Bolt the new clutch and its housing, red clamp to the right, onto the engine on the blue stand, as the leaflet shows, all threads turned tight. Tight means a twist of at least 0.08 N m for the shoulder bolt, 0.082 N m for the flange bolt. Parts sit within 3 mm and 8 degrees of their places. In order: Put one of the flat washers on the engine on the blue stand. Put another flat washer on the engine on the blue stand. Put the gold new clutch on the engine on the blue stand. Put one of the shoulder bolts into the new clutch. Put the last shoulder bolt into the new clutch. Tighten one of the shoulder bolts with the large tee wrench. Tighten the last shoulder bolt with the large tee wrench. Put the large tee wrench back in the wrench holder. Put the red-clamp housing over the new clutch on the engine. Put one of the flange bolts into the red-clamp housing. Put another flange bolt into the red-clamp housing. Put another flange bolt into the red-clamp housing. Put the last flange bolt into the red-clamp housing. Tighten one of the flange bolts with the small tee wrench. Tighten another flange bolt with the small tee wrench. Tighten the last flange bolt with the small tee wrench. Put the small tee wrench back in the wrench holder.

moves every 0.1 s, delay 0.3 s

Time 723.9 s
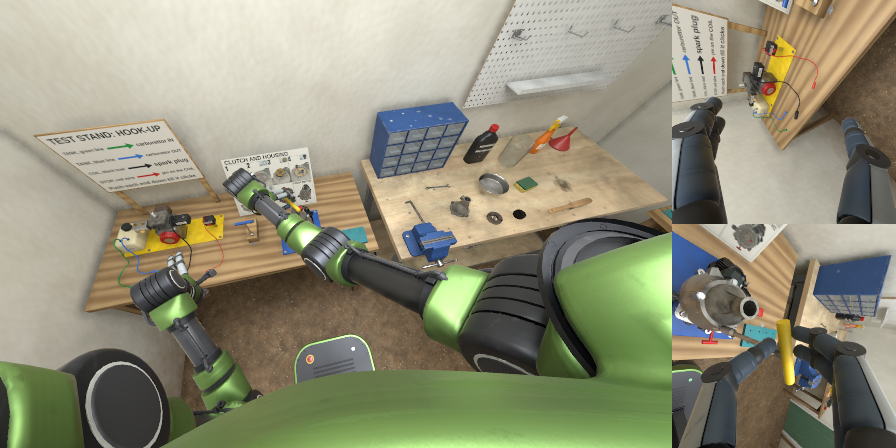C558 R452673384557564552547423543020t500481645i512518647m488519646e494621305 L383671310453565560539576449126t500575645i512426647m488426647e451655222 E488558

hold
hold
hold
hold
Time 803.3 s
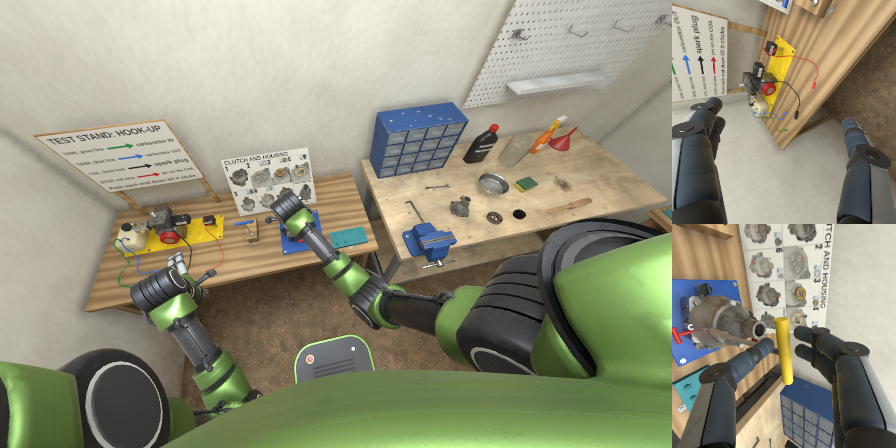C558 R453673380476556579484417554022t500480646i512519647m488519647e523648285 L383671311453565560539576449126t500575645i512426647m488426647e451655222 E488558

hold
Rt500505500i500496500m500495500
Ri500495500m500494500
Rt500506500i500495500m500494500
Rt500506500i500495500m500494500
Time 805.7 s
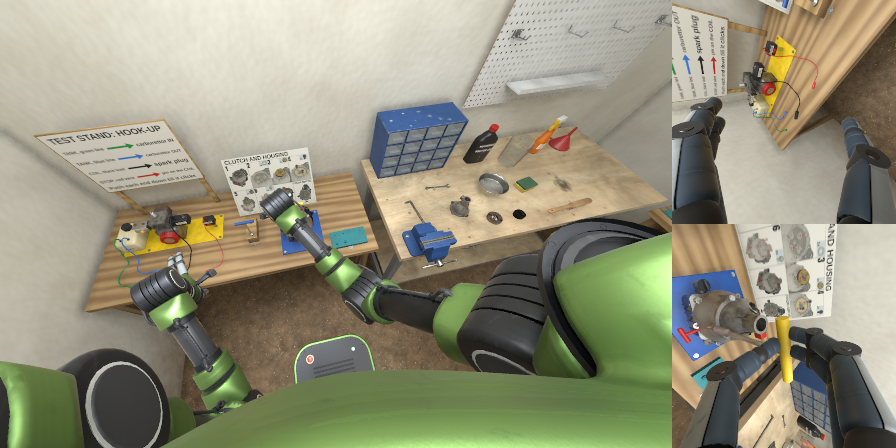C558 R453673380492559581494419558007t500488645i512513646m488512646e518645287 L383671311453565560539576449126t500575645i512426647m488426647e451655222 E488558

R499500501500516500500
R500499501500515500500
R500499501500513500500
R500499500500512500500
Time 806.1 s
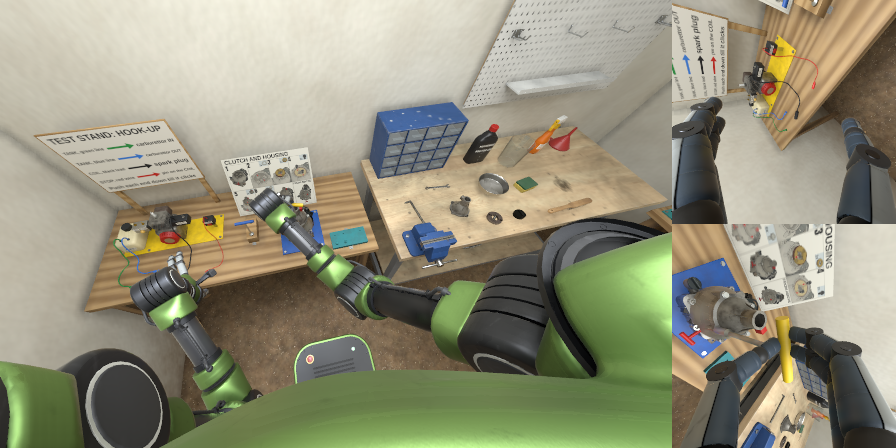C558 R452673381510558581507419558007t500488644i512513646m488513647e512642290 L383671311453565560539576449126t500575645i512426647m488426647e451655223 E488558

R500499500500511500500
R500499500500510501500
R500499501500510501500t500525486
R501499501500509500500
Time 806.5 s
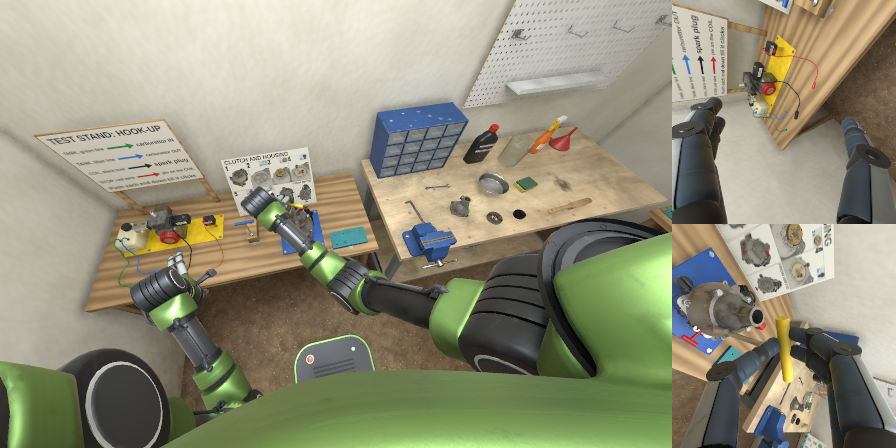C558 R452673381522558578515419556007t500488644i512513646m488513647e508639292 L383671310453565560539576449126t500575645i512426647m488426647e451655222 E488558

R501499501500508500500
R501499500500506500500
hold
hold
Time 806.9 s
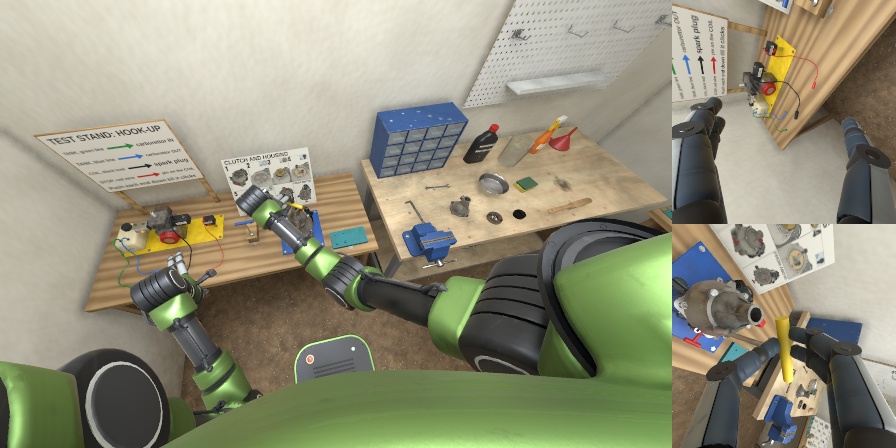C558 R452673382530558576521419554007t500488644i512512646m488513647e505636294 L383671310453565560539576449126t500575645i512426647m488426647e451655222 E488558

hold
R501500500500510500500
R500500502500520500500
R499500504500530500500
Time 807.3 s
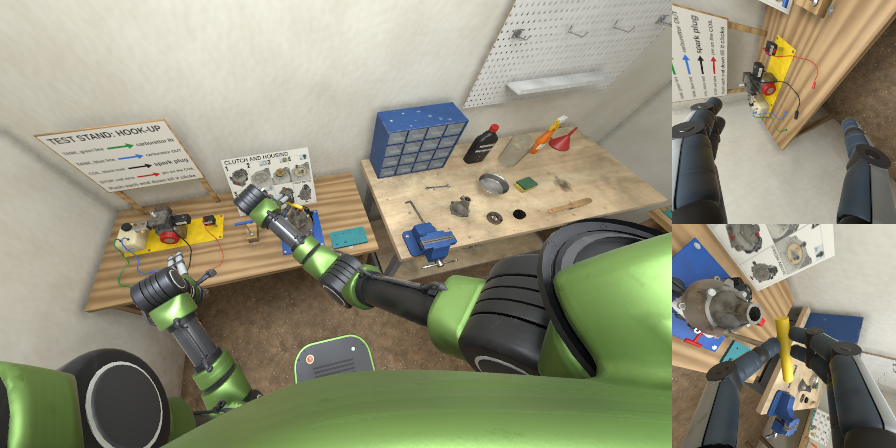C558 R452673382533558575523419553007t500488644i512512646m488513647e505636295 L383671310453565560539576449126t500575645i512426647m488426647e451655222 E488558

R499500504500533500500
R500500503500525500500
hold
hold
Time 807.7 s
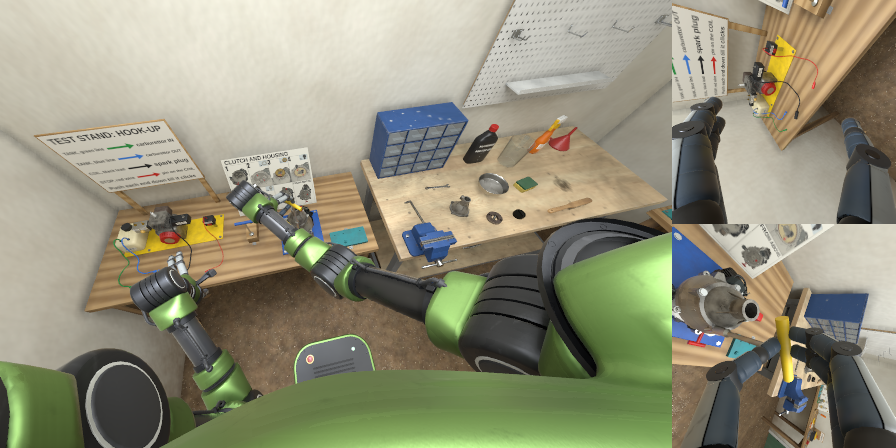C558 R452673383549558565534418546007t500488644i512513646m488513647e499630299 L383671311453565560539576449126t500575645i512426647m488426647e451655223 E488558

hold
hold
hold
R501500499t500513494i500489495m500488495
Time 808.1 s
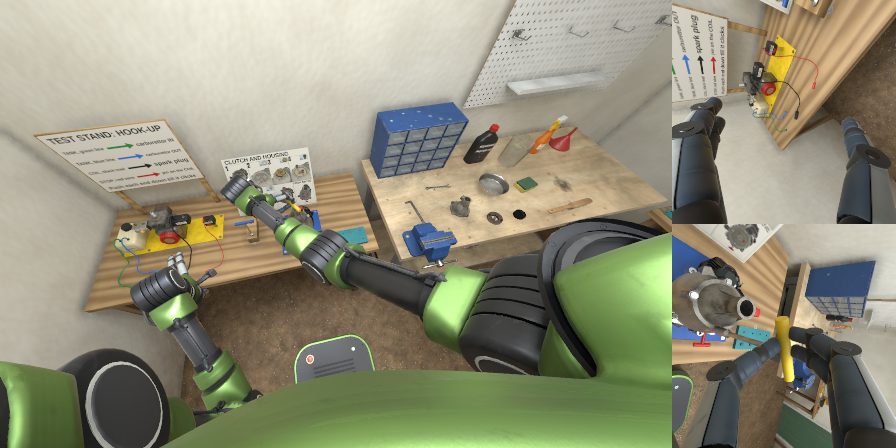C558 R452673383560557556541418540007t500488644i512512646m488513647e493621304 L384671310453565560539576449126t500575645i512426647m488426647e452655222 E488558

Rt500499500i500499500m500499500
Rt500498500i500501500m500501500
Rt500497500i500502500m500502500
Rt500497500i500503500m500503500
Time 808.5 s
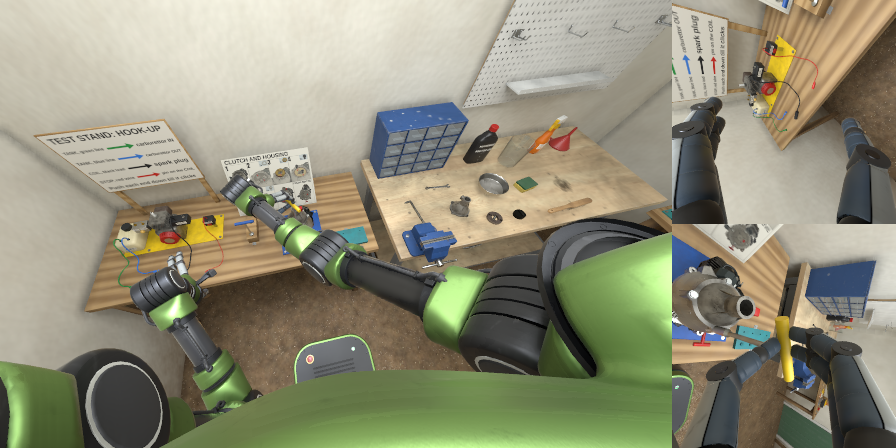C558 R452673383559558556541418540008t500488644i512513646m488513647e493621304 L383671310453565560539576449126t500575645i512426647m488426647e451655222 E488558

Rt500493500i500506500m500506499
Ri500506500
Ri500504500
Rt500498501
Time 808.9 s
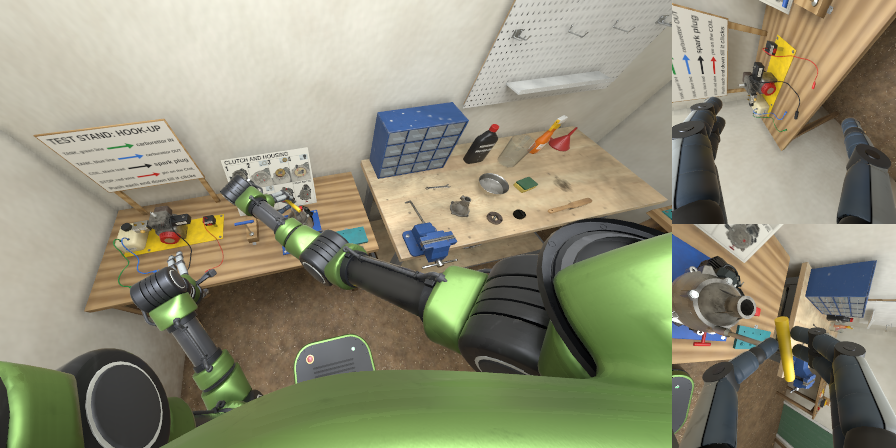C558 R452673383560558556541418540015t500484645i512516646m488517647e493621304 L383671310453565560539576449126t500575645i512426647m488426647e451655222 E488558

hold
R500497498
R498495496t500499500
R495492493
R494488491501499500500
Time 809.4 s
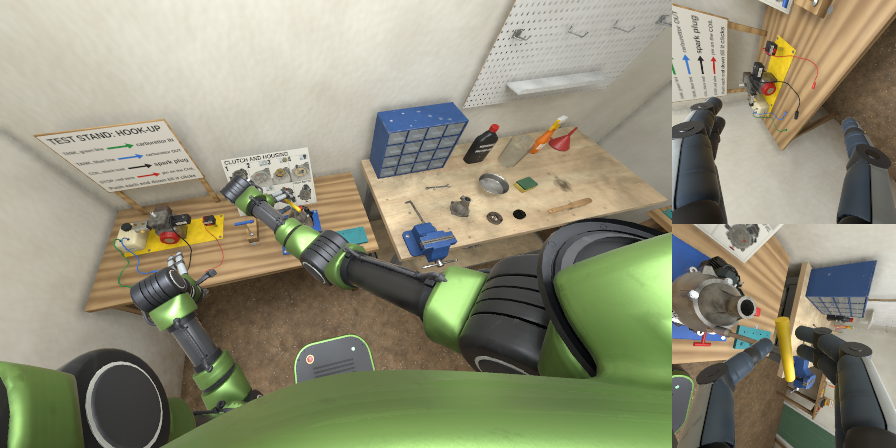C558 R452673383559558556541418540025t500479645i512521646m488521646e494621304 L383671310453565560539576449126t500575645i512426647m488426647e452655222 E488558

R494481492501497501500
R497473493500495501500
R501470495500489501500
R504472494500482501500
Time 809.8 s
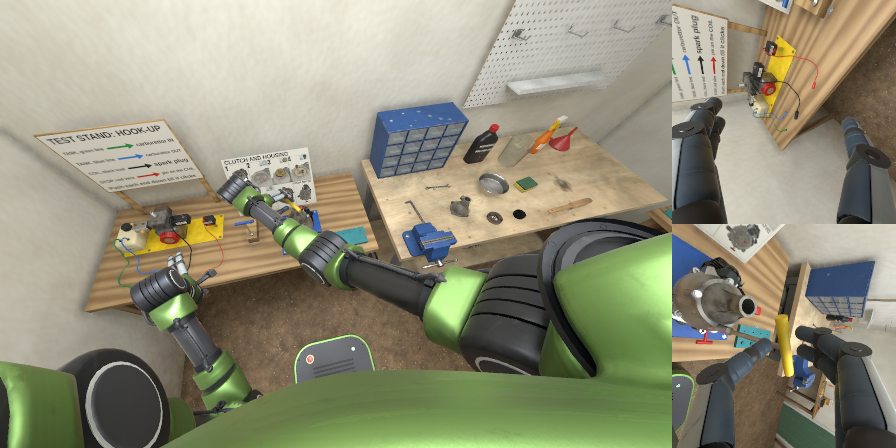C558 R451671381559558556541418540026t500478645i512521646m488521646e493621303 L383671310453565560539576449126t500575645i512426647m488426647e451655222 E488558

R507481493500471500500
R510489491500459500500
R513496490500448500500
R516498489500441500500
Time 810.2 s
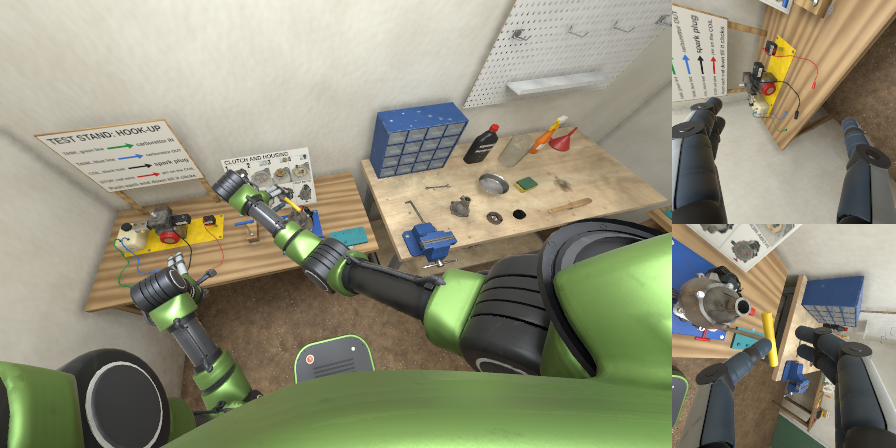C558 R450662380552558563538419545026t500478645i512521646m488521646e496626300 L384671310453565560539576449126t500575645i512426647m488426647e452655222 E488558

R518499491501437500500
R519499493501435499500
R519499497501433500500
R518499500501433500500
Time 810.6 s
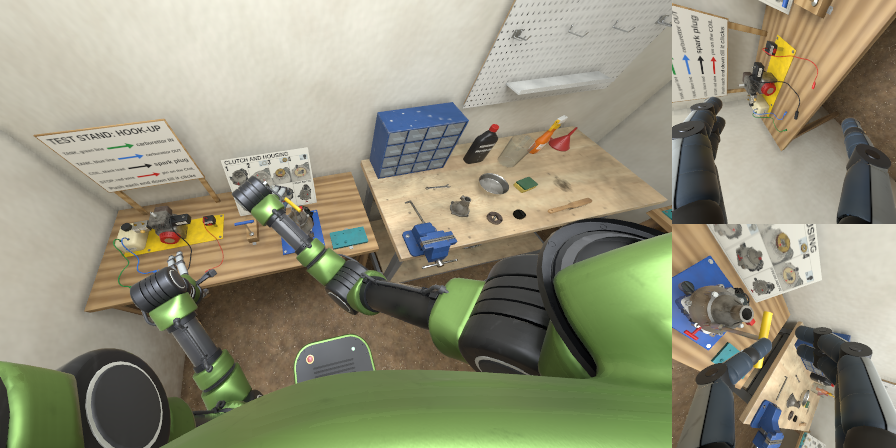C558 R452660377503559581504419559026t500478645i512521646m488521646e515644289 L383671310453565560539576449126t500575645i512426647m488426647e451655222 E488558

R518499504501433500500
R517499507501433500500
R515499510501433500500
R513499512501433500500
